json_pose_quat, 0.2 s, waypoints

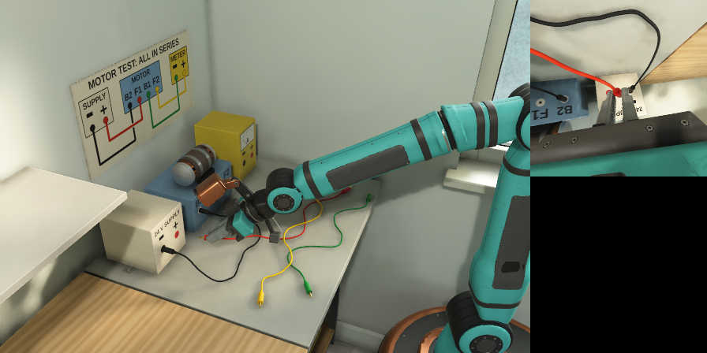R 724 180 90, 75 19 -63, -25 97 0, 12. Camera 270 1042 854, 29 -80 -52, -94 -34 0
{"arm": {"position": [0.724, 0.180, 0.090], "rotation": [0.425, -0.112, 0.897, 0.053], "gripper": 0.012}}

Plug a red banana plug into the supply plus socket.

{"arm": {"position": [0.739, 0.177, 0.091], "rotation": [0.429, -0.059, 0.901, 0.028], "gripper": 0.000}}
